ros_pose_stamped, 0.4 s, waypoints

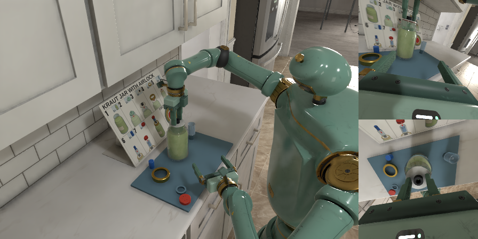R 502 -221 1109, 0 0 -100, -50 -87 0, 36. L 381 -64 1012, 34 -94 0, -94 -34 0, 110. Base. Camera 493 724 1730, 0 -84 -55, -100 1 -2
right_pose: {position: {x: 0.5022, y: -0.2206, z: 1.1092}, orientation: {x: 0.966, y: -0.259, z: 0.000, w: 0.000}}
right_gripper: {position: 0.0358}
left_pose: {position: {x: 0.3813, y: -0.0645, z: 1.0120}, orientation: {x: 0.578, y: -0.405, z: 0.580, w: 0.406}}
left_gripper: {position: 0.1100}
base: {forward: 0.0000, left: 0.0000, turn_left: 0.000}

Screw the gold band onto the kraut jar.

right_pose: {position: {x: 0.5248, y: -0.1776, z: 1.1502}, orientation: {x: 0.966, y: -0.258, z: 0.000, w: 0.002}}
left_pose: {position: {x: 0.3813, y: -0.0645, z: 1.0121}, orientation: {x: 0.578, y: -0.405, z: 0.580, w: 0.406}}
